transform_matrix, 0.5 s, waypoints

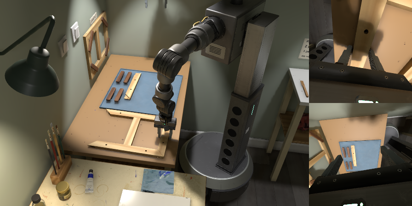R 570 31 452, 0 0 -100, -79 -61 0, 110. L 76 562 14, 0 0 -100, 89 46 0, 49. Base. Camera -615 1512 1163, 49 -61 -62, -78 -63 1
right matrix: 0.613 -0.790 0.002 0.570 -0.790 -0.613 0.000 0.031 0.002 -0.002 -1.000 0.452; gripper: 0.110
left matrix: -0.461 0.888 -0.003 0.076 0.888 0.461 -0.002 0.562 -0.001 -0.003 -1.000 0.014; gripper: 0.049
base: 0.000 0.000 0.000

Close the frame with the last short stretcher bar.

right matrix: 0.613 -0.790 0.002 0.571 -0.790 -0.613 0.000 0.031 0.002 -0.002 -1.000 0.452
left matrix: -0.460 0.888 -0.003 0.076 0.888 0.460 -0.002 0.562 0.000 -0.004 -1.000 0.022; gripper: 0.050
